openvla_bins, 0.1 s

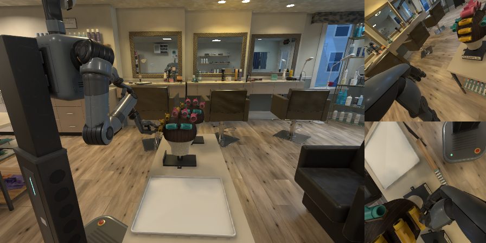R -155 42 1036, 96 14 23, -16 99 7, 0, tips 17 37 123, 24 55 124, 6 50 124, -14 43 56. L -395 -156 1279, 1 95 30, -51 26 -82, 96, tips 17 13 122, 29 -106 123, 6 -107 125, -18 -107 121. Base. Camera 568, -1 -95 -30

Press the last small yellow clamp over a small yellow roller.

131 128 128 128 128 128 0 128 128 128 128 128 128 128 128 128 128 128 128 128 128 128 128 128 128 255 128 128 128 128 128 128 128 128 128 128 128 128 128 128 128
